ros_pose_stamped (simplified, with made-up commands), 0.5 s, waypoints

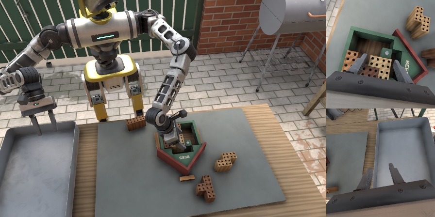R 427 -301 203, 64 3 -77, 5 -100 0, 45. L 556 199 81, 9 51 -86, 98 -18 0, 73. Base. Camera 1018 -58 916, -60 22 -77, 33 94 2
right_pose: {position: {x: 0.4267, y: -0.3009, z: 0.2028}, orientation: {x: -0.939, y: -0.023, z: -0.342, w: 0.009}}
right_gripper: {position: 0.0455}
left_pose: {position: {x: 0.5563, y: 0.1986, z: 0.0811}, orientation: {x: -0.741, y: -0.615, z: -0.205, w: 0.173}}
left_gripper: {position: 0.0730}
base: {forward: 0.0000, left: 0.0000, turn_left: 0.000}

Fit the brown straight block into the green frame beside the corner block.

right_pose: {position: {x: 0.4269, y: -0.3009, z: 0.2027}, orientation: {x: -0.939, y: -0.023, z: -0.342, w: 0.009}}
left_pose: {position: {x: 0.5376, y: 0.1832, z: 0.1239}, orientation: {x: -0.790, y: -0.550, z: -0.222, w: 0.155}}
